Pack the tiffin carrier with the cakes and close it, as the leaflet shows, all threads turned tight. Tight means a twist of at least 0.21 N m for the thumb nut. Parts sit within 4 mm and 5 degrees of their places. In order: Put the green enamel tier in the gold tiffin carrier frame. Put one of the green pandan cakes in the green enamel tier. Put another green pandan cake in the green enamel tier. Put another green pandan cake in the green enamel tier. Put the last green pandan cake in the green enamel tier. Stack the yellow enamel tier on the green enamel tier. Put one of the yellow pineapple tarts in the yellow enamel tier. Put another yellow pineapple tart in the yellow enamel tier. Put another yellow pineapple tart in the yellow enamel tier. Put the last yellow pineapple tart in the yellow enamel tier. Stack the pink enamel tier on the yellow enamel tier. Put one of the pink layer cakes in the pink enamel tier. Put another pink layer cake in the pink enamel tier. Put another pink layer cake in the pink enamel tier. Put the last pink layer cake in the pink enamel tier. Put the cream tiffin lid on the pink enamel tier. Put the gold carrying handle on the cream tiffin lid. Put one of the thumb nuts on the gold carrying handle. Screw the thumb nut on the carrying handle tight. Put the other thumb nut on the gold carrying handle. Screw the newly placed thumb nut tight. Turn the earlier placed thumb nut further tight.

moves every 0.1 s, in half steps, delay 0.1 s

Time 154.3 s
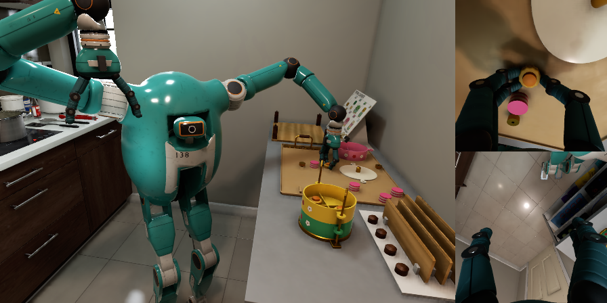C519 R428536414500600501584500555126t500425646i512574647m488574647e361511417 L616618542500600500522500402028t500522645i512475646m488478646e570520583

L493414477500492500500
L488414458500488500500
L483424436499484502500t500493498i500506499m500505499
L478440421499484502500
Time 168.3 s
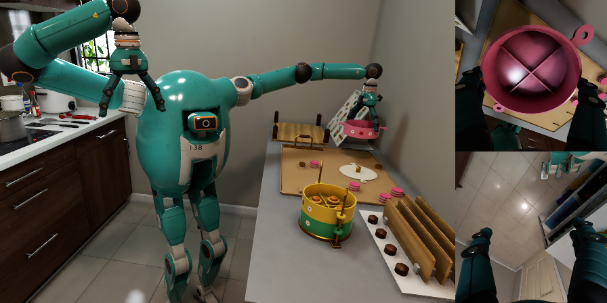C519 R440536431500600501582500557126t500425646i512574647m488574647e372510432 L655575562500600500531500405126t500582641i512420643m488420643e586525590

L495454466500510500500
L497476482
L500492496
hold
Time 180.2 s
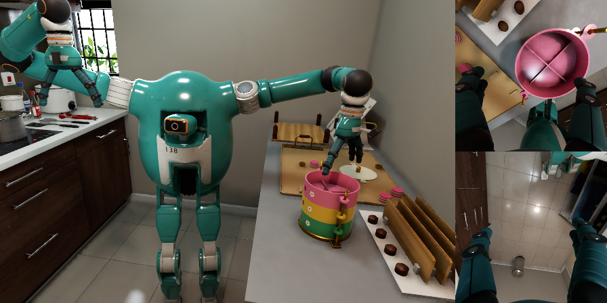C519 R390536448500600501600500508126t500425646i512574647m488574647e333510483 L588575443500600499421500439126t500579643i512421643m488421644e597523514

L575506569500526500500t500492501i500511502m500512502
L576510564500526500500t500496501i500512501m500512501
L578514564500526500500t500498500i500513500m500512500
L579520559500526500500t500496500i500512500m500511500e489484538
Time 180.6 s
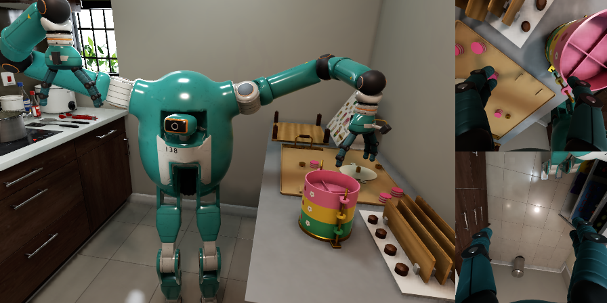C519 R390536448500600501600499508126t500425646i512574647m488574647e333510483 L604577457500600499410500456117t500570646i512435647m488436647e594514530

L580528553500526500500t500491500i500512500m500511500
L582538545500526500500t500490500i500513500m500512500
L581548535501526498500t500490500i500513500m500512500
L578560522501526498500t500491500i500512500m500512500
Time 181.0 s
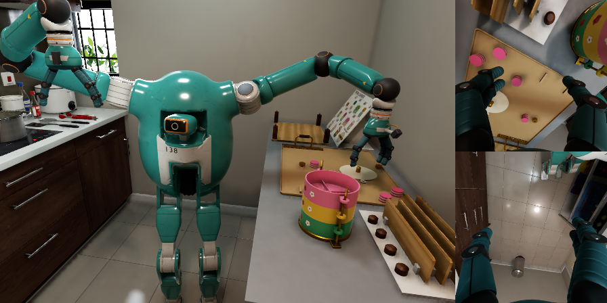C519 R390536448500600501600499508126t500425646i512574647m488574647e333510483 L623584469499600500403499474093t500560646i512450646m488450647e592512535

L573568511501526498500t500492500i500512500m500512500
L571570506498526499500t500491500i500512500m500512500
L567568505498526499500t500490500i500511500m500511500
L545560504501522498500t500490500i500505500m500505500
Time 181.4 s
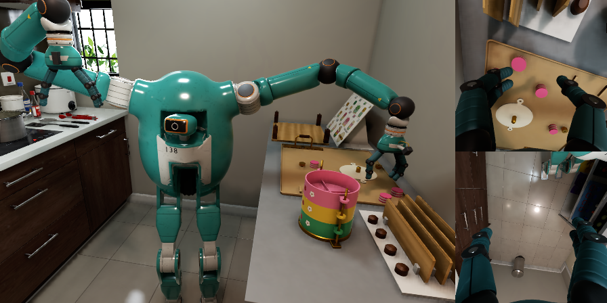C519 R390536448500600501600500508126t500425646i512574647m488574647e333510483 L639598471499600500400499493069t500550646i512464646m488464647e595518529

L522548502501514498500t500490500i500504500m500504500
L509526501499508497500t500490500
Lt500489500
Lt500497499i500504499m500505499
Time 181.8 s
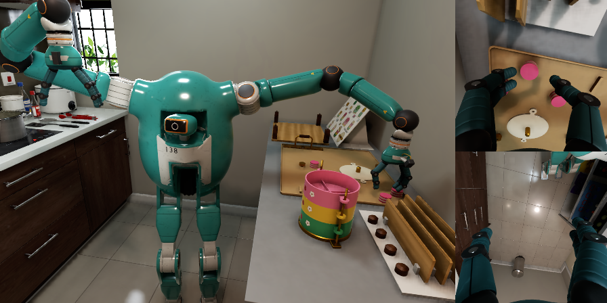C519 R390536448500600501600500508126t500425646i512574647m488574647e333510483 L644607471500600500400500503052t500538646i512469647m488468647e597524524

Lt500497500i500501500m500501500
L500504500t500495499i500503500m500503500
L501520505t500497500i500498500m500499500
L504536509499498502500
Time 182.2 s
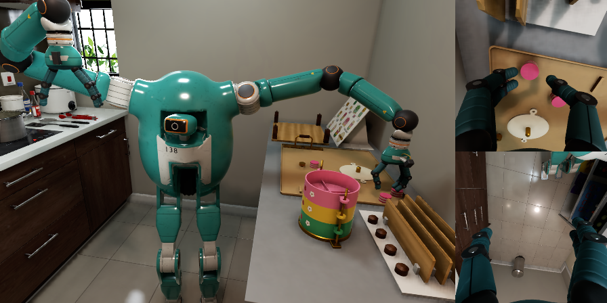C519 R390536448500600501600500508126t500425646i512574647m488574647e333510483 L644608471500600500400500503044t500532645i512471646m488471647e597523524

L503542507i500498500
L501540503
L499524502
hold
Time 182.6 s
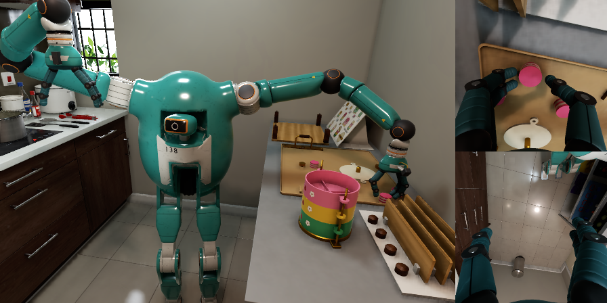C519 R390536448500600501600500508126t500425646i512574647m488574647e333510483 L644616473499600500400500502045t500532646i512470646m488470646e598526522

hold
L500500500
Lt500496500i500504500m500504500
Lt500495500m500505500
Lt500495500i500504500
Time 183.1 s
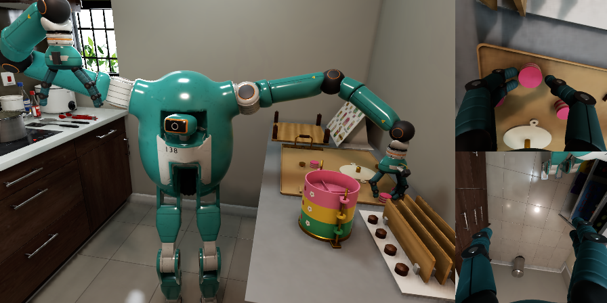C519 R390536448500600501600500508126t500425646i512574647m488574647e333510483 L644616473500600499400500502042t500530646i512471646m488471646e598527522

Lt500495500i500504500m500505500
Lt500495500i500504500m500505500
Lt500495500i500504500
Lt500501500i500499500m500505500
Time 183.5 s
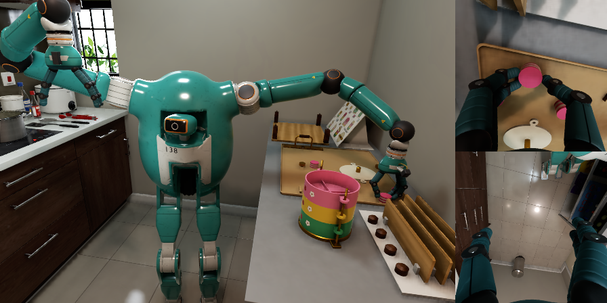C519 R390536448500600501600500508126t500425646i512574647m488574647e333510483 L644616473500600499400500502032t500525646i512474646m488477646e598527522

Lt500501500m500501500
Lt500495498i500503499m500502499
Lt500490498i500506499m500503499
L500496500t500493498i500504499m500502499
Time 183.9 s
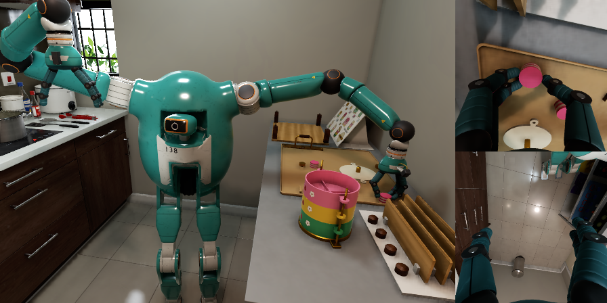C519 R390536448500600501600500508126t500425646i512574647m488574647e333510483 L644616473500600499400500502031t500525645i512474646m488478646e598527522

L499474497500496500500i500505499m500504499
L492448493500490500500t500495499
L473432479500480500500m500505499
L451428461502472501500i500505499
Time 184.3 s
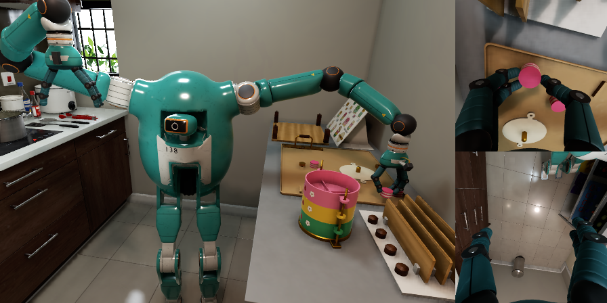C519 R390536448500600501600500508126t500425646i512574647m488574647e333510483 L643609471500600499400500497029t500523645i512475646m488478646e598524524

L438428451502468501500
L435430449500468500500t500494498i500505499
L435432449500468500500
L433434448500466500500
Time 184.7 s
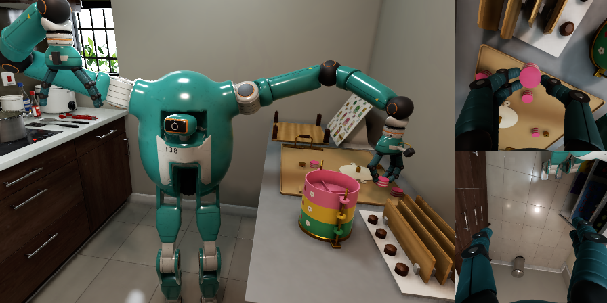C519 R390536448500600501600500508126t500425646i512574647m488574647e333510483 L629593461500600500404500473028t500522645i512476646m488479646e596519526

L432438447502466501500
L430442446502468501500
L429446443500468500500
L426452441499468502500
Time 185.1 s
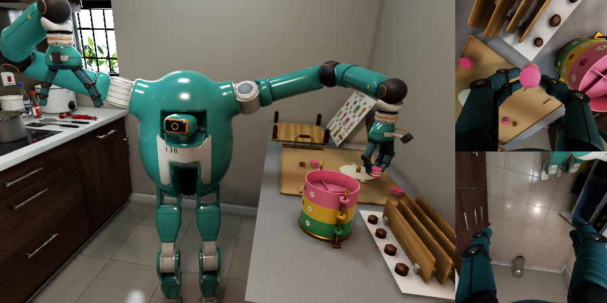C519 R390536448500600501600500508126t500425646i512574647m488574647e333510483 L614579450501600500413501450027t500522645i512476646m488479646e596520523

L422464439499468502500
L417474436502468501500e500512439
L417486436502468501500
L421494438500468500500
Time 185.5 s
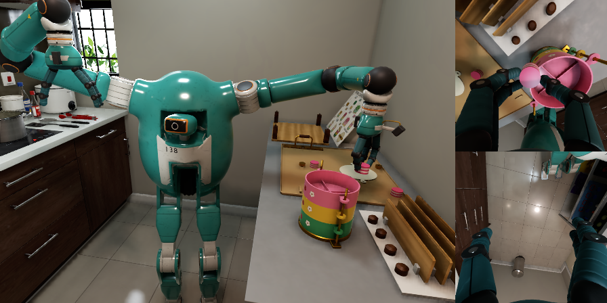C519 R390536448500600501600500508126t500425646i512574647m488574647e333510483 L596572436500600500428500431027t500522645i512476646m488480646e596523512

L439512454500474500500
L459518471500482500500
L482512487499490502500
L495504497
